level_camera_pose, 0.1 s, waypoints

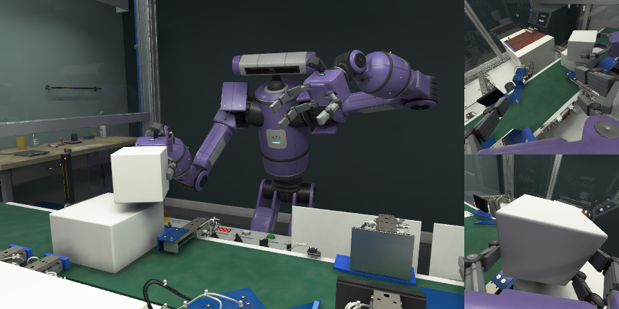R -230 204 860, 3 30 -95, -100 0 -3, 115. L 156 59 832, -66 57 -49, -59 0 81, 128. Camera 1299, 0 17 99, 100 1 0
R442551465503530405400500497115 L539515458434557451441500581128

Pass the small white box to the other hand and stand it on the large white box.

R423553466492530405400500509100 L539515458434557452441500581128
